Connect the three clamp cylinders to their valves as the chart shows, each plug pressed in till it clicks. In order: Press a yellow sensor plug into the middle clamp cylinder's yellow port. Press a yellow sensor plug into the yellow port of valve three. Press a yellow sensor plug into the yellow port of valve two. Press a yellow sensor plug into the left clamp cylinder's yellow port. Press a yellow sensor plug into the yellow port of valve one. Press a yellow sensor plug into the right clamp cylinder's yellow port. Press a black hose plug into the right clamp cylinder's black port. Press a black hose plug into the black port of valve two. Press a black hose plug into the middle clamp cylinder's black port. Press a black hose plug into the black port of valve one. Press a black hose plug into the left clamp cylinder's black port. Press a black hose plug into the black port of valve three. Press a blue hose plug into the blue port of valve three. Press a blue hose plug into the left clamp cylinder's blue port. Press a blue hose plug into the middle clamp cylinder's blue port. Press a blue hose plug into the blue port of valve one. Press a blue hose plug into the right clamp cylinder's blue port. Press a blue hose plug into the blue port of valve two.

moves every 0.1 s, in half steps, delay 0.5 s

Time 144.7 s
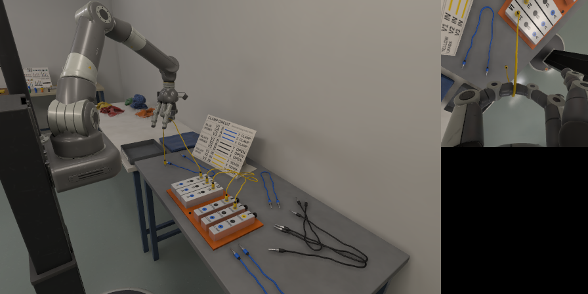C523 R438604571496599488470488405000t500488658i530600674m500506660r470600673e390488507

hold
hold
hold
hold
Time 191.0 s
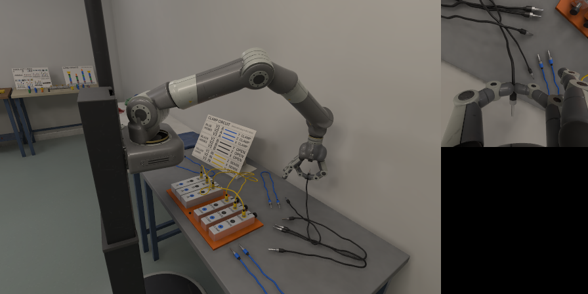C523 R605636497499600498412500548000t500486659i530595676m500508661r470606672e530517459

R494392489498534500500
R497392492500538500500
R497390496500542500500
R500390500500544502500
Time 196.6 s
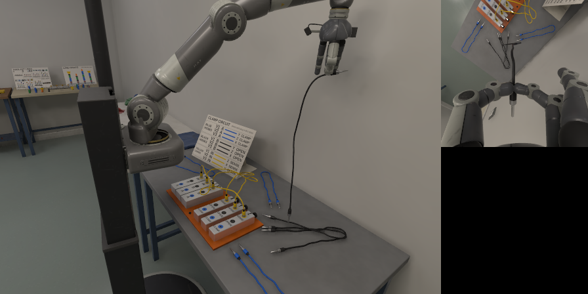C523 R601527489500600500530500595000t500487659i530595676m500508661r470606672e508487470

hold
hold
hold
hold
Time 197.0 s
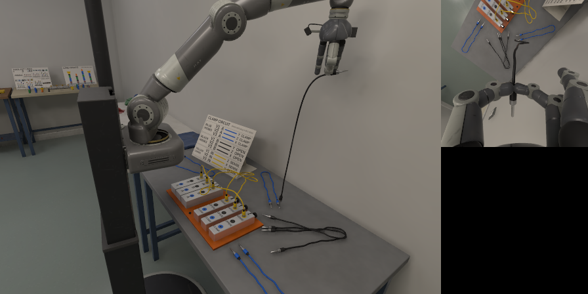C523 R601527489500600500530500595000t500487659i530595676m500508661r470606672e508487470

hold
hold
hold
hold
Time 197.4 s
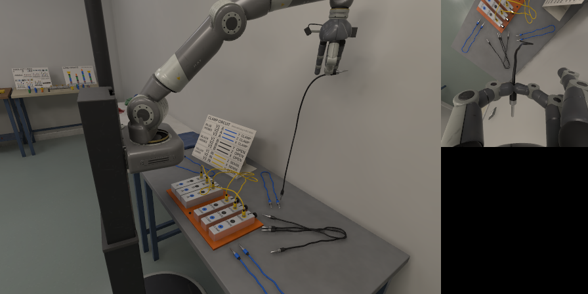C523 R601527489500600500530500595000t500487659i530595676m500508661r470606672e508487470

hold
hold
hold
hold
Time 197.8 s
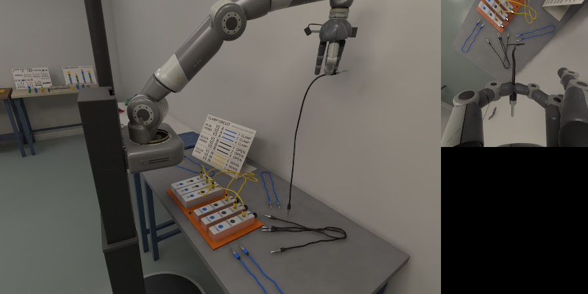C523 R601527489500600500530500595000t500487659i530595676m500508661r470606672e508487470

hold
hold
hold
hold
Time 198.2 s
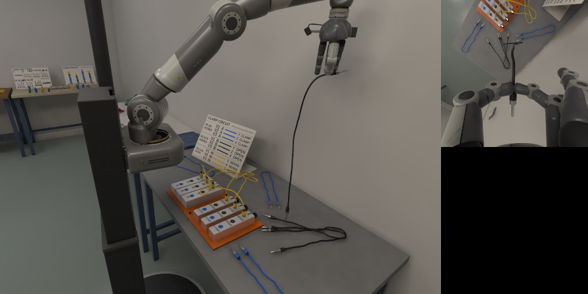C523 R601527489500600500530500595000t500487659i530595676m500508661r470606672e508487470

hold
hold
hold
hold
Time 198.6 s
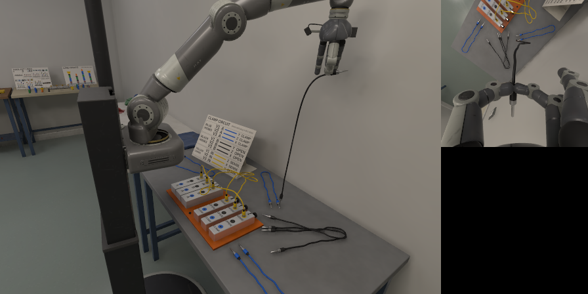C523 R601527489500600500530500595000t500487659i530595676m500508661r470606672e508487470

hold
hold
hold
hold
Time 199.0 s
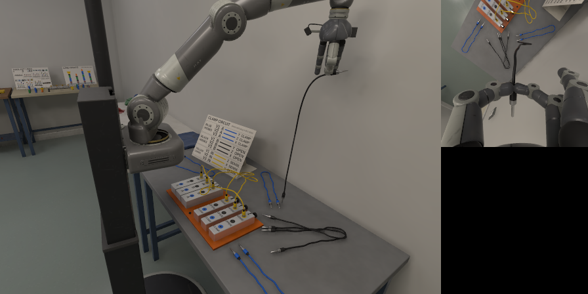C523 R601527489500600500530500595000t500487659i530595676m500508661r470606672e508487470

hold
hold
hold
hold
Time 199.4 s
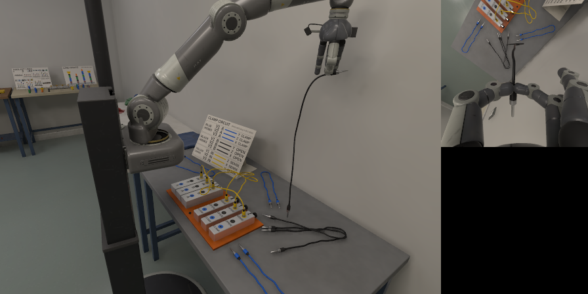C523 R601527489500600500530500595000t500487659i530595676m500508661r470606672e508487470

hold
hold
hold
hold
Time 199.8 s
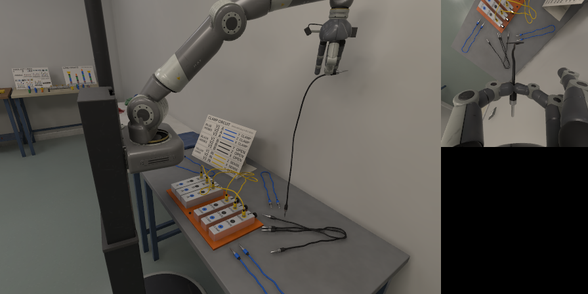C523 R601527489500600500530500595000t500487659i530595676m500508661r470606672e508487470

hold
hold
hold
hold
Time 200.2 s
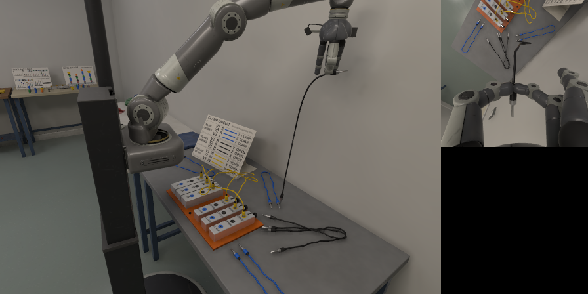C523 R601527489500600500530500595000t500487659i530595676m500508661r470606672e508487470

hold
hold
hold
hold
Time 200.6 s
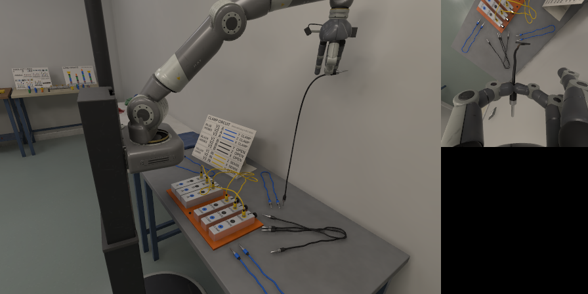C523 R601527489500600500530500595000t500487659i530595676m500508661r470606672e508487470

hold
hold
hold
hold
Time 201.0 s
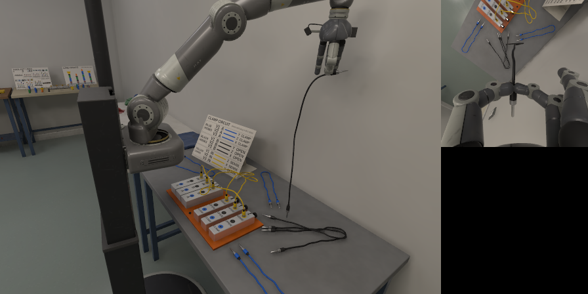C523 R601527489500600500530500595000t500487659i530595676m500508661r470606672e508487470

hold
hold
hold
hold
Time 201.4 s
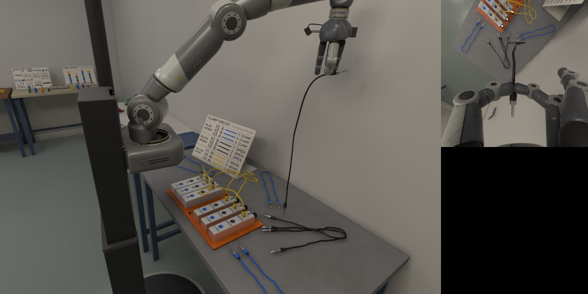C523 R601527489500600500530500595000t500487659i530595676m500508661r470606672e508487470

hold
hold
hold
hold
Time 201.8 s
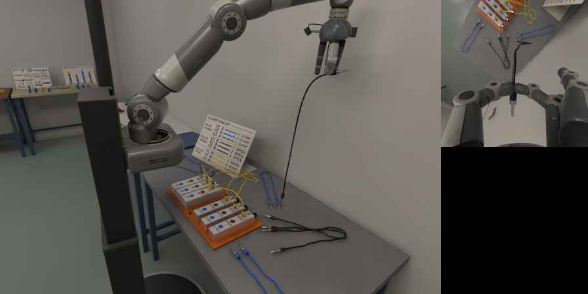C523 R601527489500600500530500595000t500487659i530595676m500508661r470606672e508487470

hold
hold
hold
hold
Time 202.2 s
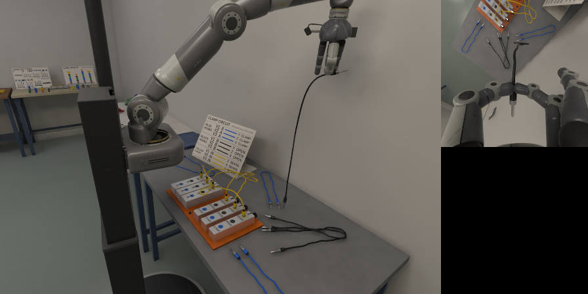C523 R601527489500600500530500595000t500487659i530595676m500508661r470606672e508487470

hold
hold
hold
hold
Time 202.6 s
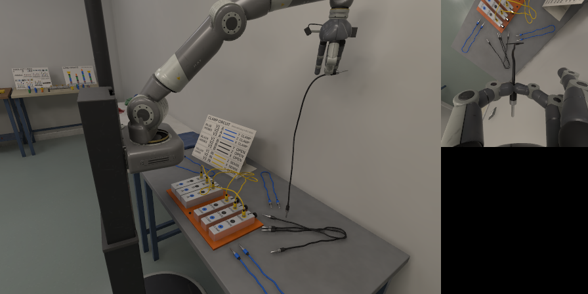C523 R601527489500600500530500595000t500487659i530595676m500508661r470606672e508487470

hold
hold
hold
hold
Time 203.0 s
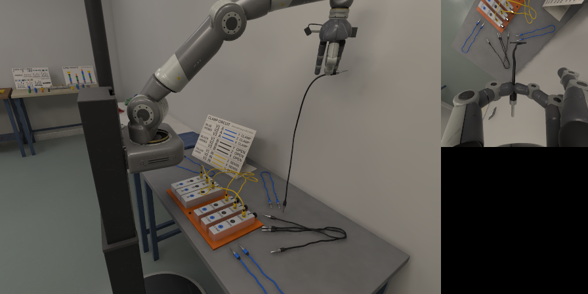C523 R601527489500600500530500595000t500487659i530595676m500508661r470606672e508487470

B498500498
B489500487
B474501470
R492496491 B460502454
